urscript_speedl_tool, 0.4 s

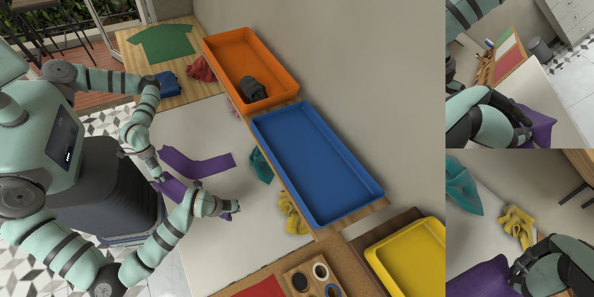R 30 758 189, 2 100 0, 99 -2 10, 0, tips 14 37 102, 18 48 105, 4 46 104. L -238 757 307, 1 100 -3, -62 3 78, 0, tips 13 -36 103, 19 -46 104, 4 -46 104. Base. Camera 1696, 1 86 51, 100 -1 0

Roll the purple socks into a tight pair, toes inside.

speedl(in_tool([0.001, 0.001, 0.000, 0.00, 0.00, 0.00]), a=5) # right
rq_move(255) # right
set_thumb([0.000, 0.000, 0.000]) # right
set_index([0.000, 0.000, 0.000]) # right
set_middle([0.000, 0.000, 0.000]) # right
speedl(in_tool([-0.001, 0.001, 0.000, 0.00, 0.00, 0.00]), a=5) # left
rq_move(255) # left
set_thumb([0.000, 0.000, 0.000]) # left
set_index([0.000, 0.000, 0.000]) # left
set_middle([0.000, 0.000, 0.000]) # left
set_base([-0.019, 0.119, -0.111])
